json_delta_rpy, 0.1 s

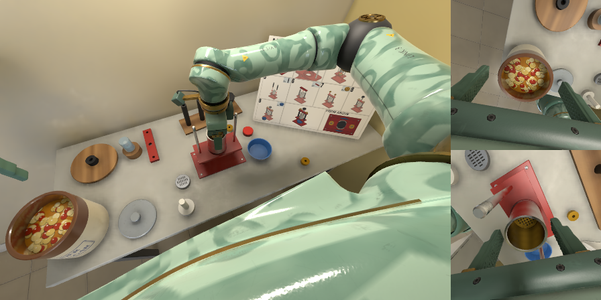R 405 -136 153, 0 0 -100, 95 -32 0, 75. L 421 343 253, 0 1 -100, 0 -100 -1, 110. Base. Head -26 60. Camera 124 -29 583, 45 -22 -87, -43 -90 0

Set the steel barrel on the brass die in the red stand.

{"right": {"position": {"x": 0.3, "y": 0.1, "z": -0.1}, "grip": 0.75}}
